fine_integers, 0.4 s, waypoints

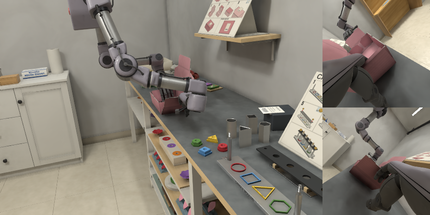R 383 -255 864, 10 61 -78, -3 79 61, 57, tips 15 11 125, 24 83 125, 5 83 126, -14 84 122, -36 83 110. L 354 115 815, 10 -2 -99, 4 100 -1, 96, tips 15 12 123, 25 -100 126, 5 -107 125, -16 -106 122, -39 -101 104. Base. Camera 49 -1466 1318, 17 93 -33, 98 -21 -8
38305,-25513,86427,54,28722,9884,5715,1506,1086,12454,2375,8272,12524,500,8331,12553,-1405,8351,12151,-3565,8322,10968,35450,11528,81517,575,30357,-228,9600,1511,1199,12309,2534,-9983,12618,500,-10725,12491,-1613,-10650,12194,-3949,-10096,10377,0,0,0

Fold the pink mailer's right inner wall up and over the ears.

37999,-21792,88404,1015,26816,11561,5775,1513,972,12453,2388,8330,12562,500,8323,12550,-1412,8328,12150,-3581,8300,10972,35311,11618,81000,565,30334,120,9600,1521,1184,12341,2637,-10713,12408,500,-10615,12531,-1616,-10584,12194,-3979,-10151,10350,2,-12,-3
